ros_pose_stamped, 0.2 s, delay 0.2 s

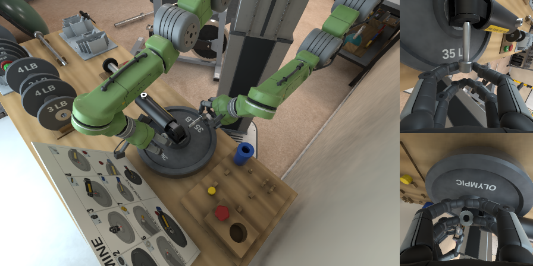R 476 -308 85, -28 45 -85, -54 -80 -24, 0, tips 18 -9 130, 18 4 130, -18 19 131, -18 -20 131. L 334 -176 103, -36 -54 -76, -45 -62 64, 19, tips 18 15 146, 18 -19 146, -18 -3 146, -18 6 146. Base. Camera 772 -169 653, -54 -3 -84, -16 98 7
right_pose: {position: {x: 0.4760, y: -0.3081, z: 0.0855}, orientation: {x: -0.928, y: 0.252, z: 0.203, w: 0.185}}
right_gripper: {position: 0.0000}
right_thumb: {thumb_x: 0.0183, thumb_y: -0.0087, thumb_z: 0.1301}
right_index: {index_x: 0.0184, index_y: 0.0042, index_z: 0.1299}
right_middle: {middle_x: -0.0184, middle_y: 0.0190, middle_z: 0.1306}
right_ring: {ring_x: -0.0184, ring_y: -0.0202, ring_z: 0.1307}
left_pose: {position: {x: 0.3344, y: -0.1762, z: 0.1033}, orientation: {x: 0.895, y: -0.284, z: -0.094, w: 0.330}}
left_gripper: {position: 0.0187}
left_thumb: {thumb_x: 0.0184, thumb_y: 0.0154, thumb_z: 0.1460}
left_index: {index_x: 0.0184, index_y: -0.0193, index_z: 0.1459}
left_middle: {middle_x: -0.0184, middle_y: -0.0031, middle_z: 0.1461}
left_ring: {ring_x: -0.0184, ring_y: 0.0061, ring_z: 0.1461}
base: {forward: 0.0000, left: 0.0000, turn_left: 0.000}

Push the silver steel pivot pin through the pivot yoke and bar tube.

right_pose: {position: {x: 0.4706, y: -0.3088, z: 0.0566}, orientation: {x: -0.923, y: 0.267, z: 0.214, w: 0.176}}
right_thumb: {thumb_x: 0.0183, thumb_y: -0.0074, thumb_z: 0.1297}
right_index: {index_x: 0.0184, index_y: 0.0021, index_z: 0.1285}
right_middle: {middle_x: -0.0184, middle_y: 0.0155, middle_z: 0.1293}
right_ring: {ring_x: -0.0184, ring_y: -0.0170, ring_z: 0.1296}
left_pose: {position: {x: 0.3340, y: -0.1774, z: 0.1018}, orientation: {x: 0.895, y: -0.285, z: -0.092, w: 0.331}}
left_gripper: {position: 0.0039}
left_thumb: {thumb_x: 0.0185, thumb_y: -0.0116, thumb_z: 0.1313}
left_index: {index_x: 0.0184, index_y: 0.0197, index_z: 0.1230}
left_middle: {middle_x: -0.0184, middle_y: 0.0349, middle_z: 0.1176}
left_ring: {ring_x: -0.0184, ring_y: -0.0314, ring_z: 0.1187}
base: {forward: 0.0000, left: 0.0003, turn_left: 0.000}
